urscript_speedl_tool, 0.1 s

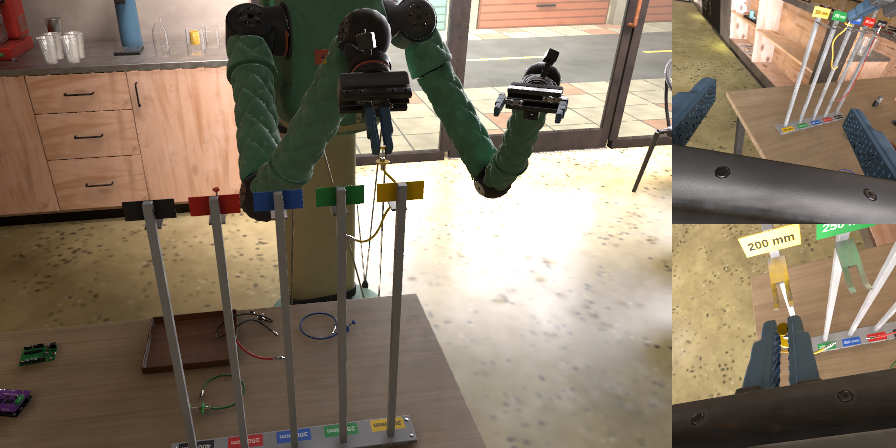R 67 316 838, 10 64 -76, -99 -1 -14, 9. L 388 367 1146, -41 7 -91, -91 0 41, 110. Camera 815, -1 48 88, 100 1 0

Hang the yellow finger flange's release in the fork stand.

speedl(in_tool([0.023, -0.006, 0.072, 0.05, -0.10, 0.05]), a=5) # right
rq_move(255) # right
speedl(in_tool([0.000, 0.000, 0.000, 0.00, 0.00, 0.00]), a=5) # left
rq_move(0) # left
